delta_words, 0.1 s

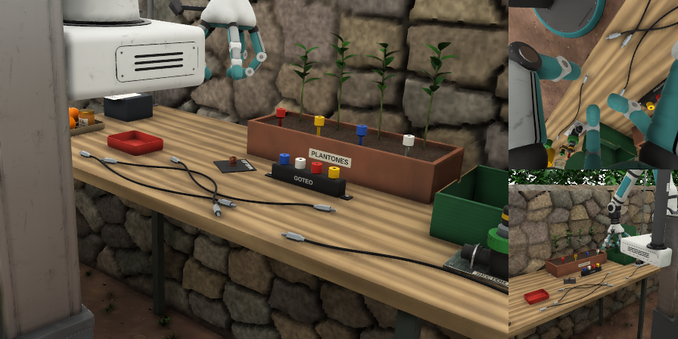R -48 188 1063, -5 99 -11, 86 10 49, 42, tips 0 -35 137, 112 -36 129, 15 21 133, -15 21 133, -112 -36 129. Base. Camera 476, 1 33 95, 100 -4 0

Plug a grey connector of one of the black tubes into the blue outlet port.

R left 34 down 12 away 42 tipaway 3 cw 12 tipright 2 close 11t500510496i500500500m497496500r503497500l500500500 B500500500
